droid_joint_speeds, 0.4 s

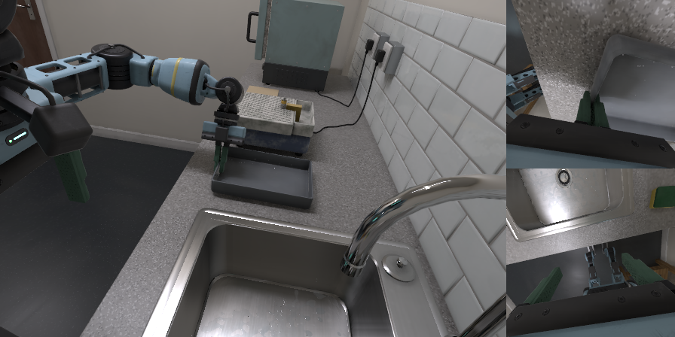R joints 148 8 -83 95 -58 97 -89, 364 37 261, 0 0 -100, 0 -100 0, 110. L joints -48 96 68 85 -62 85 -91, 431 513 27, -1 -43 -90, 100 0 -1, 4. Torso joints 415. Camera 577 -122 485, -7 82 -57, 98 15 10

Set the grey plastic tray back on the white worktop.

[0.00, 0.00, 0.00, 0.00, 0.00, 0.00, 0.00, 0.00, -0.01, 0.01, -0.02, -0.01, 0.01, -0.03, -0.02, 1.00, 0.000]
